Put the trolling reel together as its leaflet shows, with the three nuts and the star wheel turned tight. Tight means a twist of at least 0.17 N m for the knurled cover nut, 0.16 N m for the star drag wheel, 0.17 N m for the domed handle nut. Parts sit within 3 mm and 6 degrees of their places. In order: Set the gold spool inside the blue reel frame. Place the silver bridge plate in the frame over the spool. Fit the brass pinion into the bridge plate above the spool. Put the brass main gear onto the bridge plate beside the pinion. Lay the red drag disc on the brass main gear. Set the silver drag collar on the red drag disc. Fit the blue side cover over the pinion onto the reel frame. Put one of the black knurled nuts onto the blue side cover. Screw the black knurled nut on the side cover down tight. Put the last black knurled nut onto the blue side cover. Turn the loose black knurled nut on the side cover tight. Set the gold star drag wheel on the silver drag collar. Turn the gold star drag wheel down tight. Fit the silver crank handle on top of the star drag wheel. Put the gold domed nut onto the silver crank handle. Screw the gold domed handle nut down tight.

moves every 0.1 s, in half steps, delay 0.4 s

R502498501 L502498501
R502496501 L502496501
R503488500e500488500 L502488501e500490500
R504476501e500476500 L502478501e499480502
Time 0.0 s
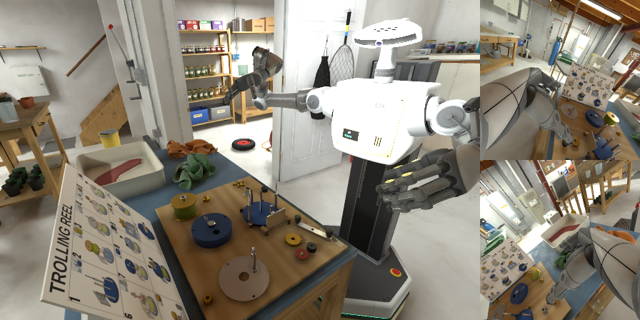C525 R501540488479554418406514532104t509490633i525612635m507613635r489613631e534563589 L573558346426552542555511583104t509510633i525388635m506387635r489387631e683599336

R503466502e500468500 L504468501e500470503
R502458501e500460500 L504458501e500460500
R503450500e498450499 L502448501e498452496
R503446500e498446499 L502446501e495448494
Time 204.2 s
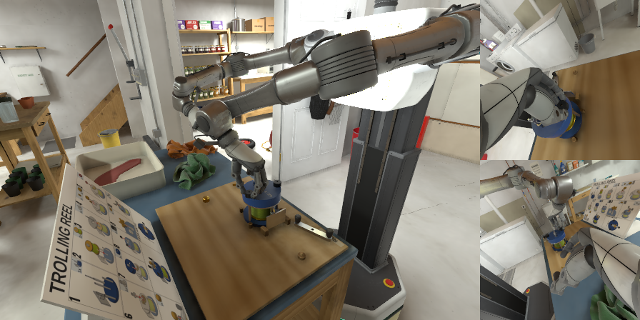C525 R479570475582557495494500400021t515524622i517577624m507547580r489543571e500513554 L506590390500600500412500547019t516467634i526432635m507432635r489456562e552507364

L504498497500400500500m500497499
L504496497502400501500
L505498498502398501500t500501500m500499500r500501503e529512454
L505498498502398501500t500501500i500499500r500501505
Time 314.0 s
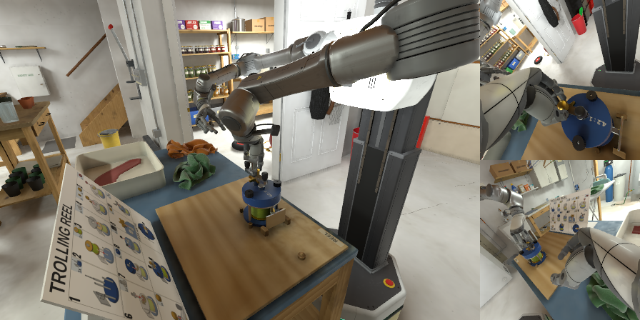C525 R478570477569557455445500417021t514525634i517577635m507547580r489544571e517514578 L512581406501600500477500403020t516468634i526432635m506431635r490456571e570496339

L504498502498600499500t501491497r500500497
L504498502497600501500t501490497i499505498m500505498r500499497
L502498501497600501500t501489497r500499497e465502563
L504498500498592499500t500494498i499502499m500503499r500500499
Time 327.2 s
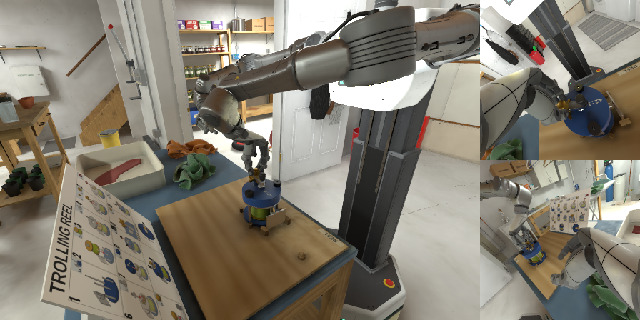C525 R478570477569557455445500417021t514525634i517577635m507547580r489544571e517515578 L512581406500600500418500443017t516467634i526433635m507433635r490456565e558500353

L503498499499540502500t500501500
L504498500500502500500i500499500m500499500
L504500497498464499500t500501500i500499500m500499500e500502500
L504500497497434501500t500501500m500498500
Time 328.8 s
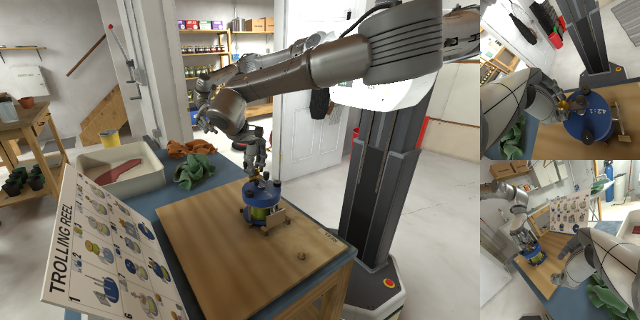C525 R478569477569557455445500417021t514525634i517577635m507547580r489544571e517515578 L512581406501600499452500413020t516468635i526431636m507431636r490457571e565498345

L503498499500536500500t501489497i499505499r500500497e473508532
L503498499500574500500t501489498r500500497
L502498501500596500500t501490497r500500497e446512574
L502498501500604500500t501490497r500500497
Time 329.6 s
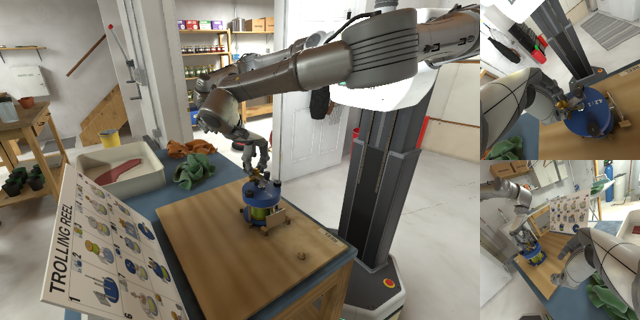C525 R478570477569557455445500417021t514525634i517577635m507547580r489544571e517514578 L512581406500600501419501441017t516466634i526433635m507432635r490456565e558500353

L503498499499528502500t500501500
L503500499499486502500i500499500m500498500
L504500497500450500500t500500499i500499500e504502491
L504498497500424500500t500502499i500497500m500497500
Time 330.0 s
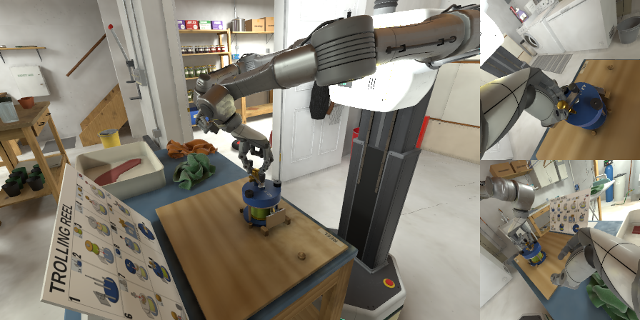C525 R478569477569557455445500417021t514525634i517577635m507547580r489544571e517514578 L511581406501600501401501512018t516466634i526432636m507432635r490456563e551500365

L503498499500412500500t500503500i500496500
L505498498500410500500e528506451
L504498497500410500500m500499500r500500503
L504496497500410500500t500499500i500502500m500501500r500500507e540498441
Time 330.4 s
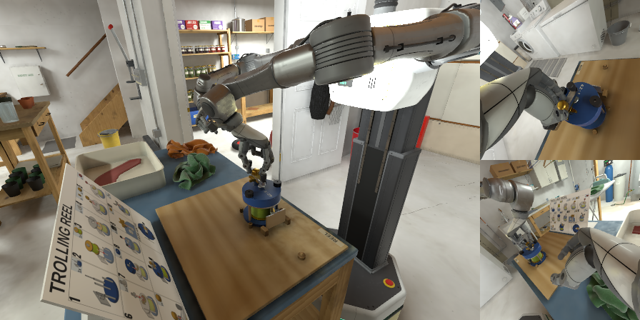C525 R478570477569557455445500417021t514525634i517577635m507547580r489544571e517514578 L512581406500600500400500508021t515468634i526431636m507430635r490456564e551500365

L504496497502414501500t501495500i500506500m500505500
L504496500502420501500e545486444
L504498500502448501500t501496500i500506500m500505500
L503498499t500499500i500502500m500501500
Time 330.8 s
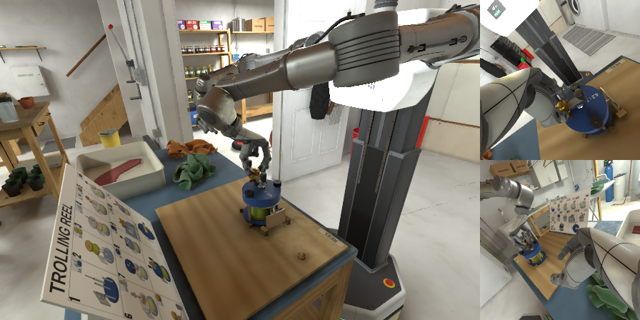C525 R478570477569557455445500417021t514525634i517577635m507547580r489544571e517515578 L512581406501600499417500444027t515471634i526427636m507428635r490456565e557501354

Lt500494498i499503499m500502499r500500499
Lt501490497i499504498m500504498r500500497
Lt501488497i499505498m500505498
Lt501488497i499506498m500506498r500500497
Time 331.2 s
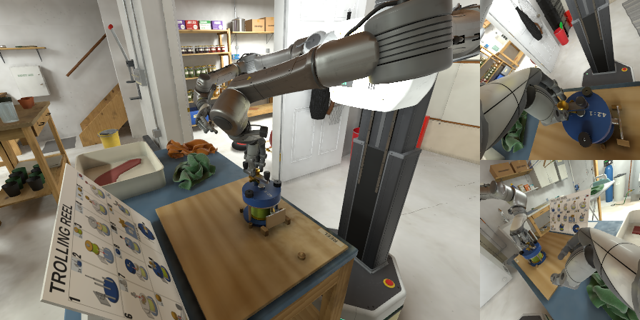C525 R478569477569557455445500417021t514525634i517577635m507547580r489544571e517515578 L512581406501600499458500409020t515468635i526433636m507431636r490456571e566498343

R505498494t500501500 L503498499499514502500t501489497r500500497
R511502483498504499500t500506499i500495499m500500499r500500499 L503498499500544500500t501489497i499507498r500500497
R516508468497506496500t500501500i499500500m500501500r500499500 L502498501500570500500t501490497r500500497e455514556
R523512449495508493500t500505499i500496499m500500499r500500499 L502498501500582500500t501490497r500500497
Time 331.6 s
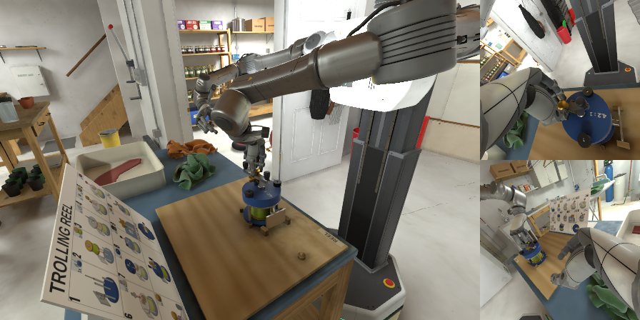C525 R478570477569557455445500417021t514525634i517577635m507547580r489544571e517515578 L512581406501600500459500409018t516467634i526433635m507432635r490456569e566498343

R530516430493512492500t500498500i500501500m500500501r500500501 L502498501500586500500t501489497r500499497
R538520418493514492500 L502496501500588500500t501489497i498506498r500499497e459506565
R539520415493516492500i500502501 L504496500498588499500t501489497
R539520415491516491500e481528466 L504498502497588501500t501489497r499499498e469496558
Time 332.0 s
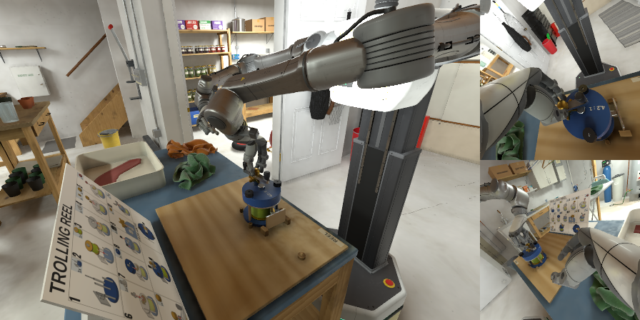C525 R480571472568555452442500418017t515527634i516575635m507547580r489543571e516517577 L512581406500600500428500431018t516466634i526433635m507432635r490456565e559501352

R540520413491516491500 L504498502499580502500t500494499i500503500m500503499r500499500
R539520412491516491500 L502496501498564499500t500499500i501500500m499500500r500500501
R537520416491516491500 L503496499498538499500t500501500i501500500m500499500
R536518422493516492500 L503498499499502502500i500499500m500499500
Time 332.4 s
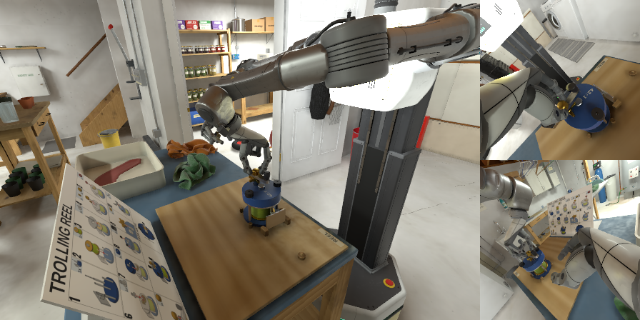C525 R486575456567548443435500424018t515526634i517576635m507547580r489544572e515522573 L512581406501600501402501481018t516466634i526433635m507432635r490455562e553501361

R529516436494514495500 L504498497499466502500t500501500m501498500e503500495
R522510455495508497500 L504498497500434500500t500501500i499499500
R513506473498504499500 L503498499500416500500t499504500i500496500m500496500
R508502488500504500500 L504500500500412500500e522506460
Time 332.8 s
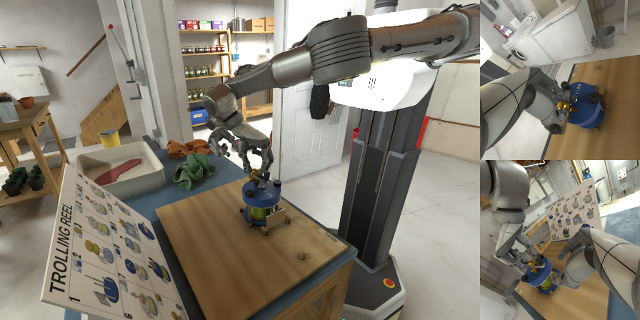C525 R494579437563539433427500431019t515526634i517576636m507547580r489544572e510528564 L511581407501600500404501528019t516467634i527432636m506432636r489455562e550500367

R504496495500502500500 L505498498500412500500t500502500i500497500r500501501
L505496498502410501500r500501505
L504496497502410501500t501496500i499505500m500504500r500502509e544498437
L504498497502414501500t501494500i500507500m500506500r500501508
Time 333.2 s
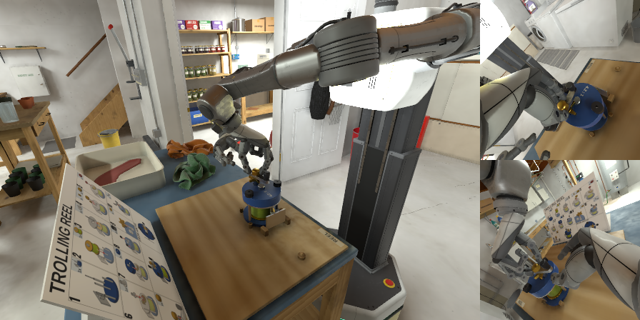C525 R498582426560534428423500436019t515526634i517576636m507547580r489544572e506530556 L511581406500600499401500485023t515469634i526430636m507429636r489455562e553501362

L503498499502434501500e538488454
L504498500502466501500t501496500i500502499m500505499
Lt500497499i499503499m500503499
L502498501t501493498i499505499m500504498r500500497
